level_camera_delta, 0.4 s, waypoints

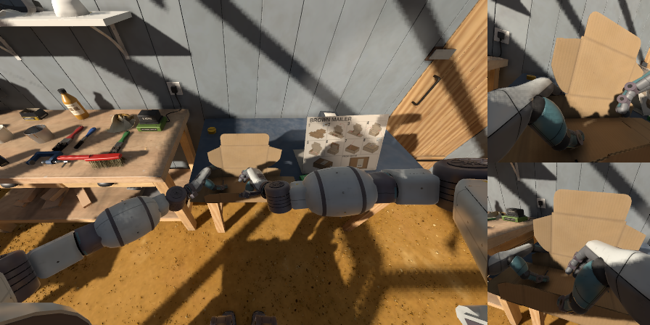R -5 631 412, -46 87 15, 2 -16 99, 54, tips 23 18 153, 29 91 155, 6 93 154. L -105 693 494, 77 59 23, 4 31 -95, 67, tips 33 -20 153, 30 -110 154, 6 -104 154. Base. Head 0 49. Camera 1517, 0 75 66, 100 0 0

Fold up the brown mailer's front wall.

R585481488492505508486t499510499i500493499m500494500 L503509499502500501508t488508501i500502500m500500500 B500500500 E501500
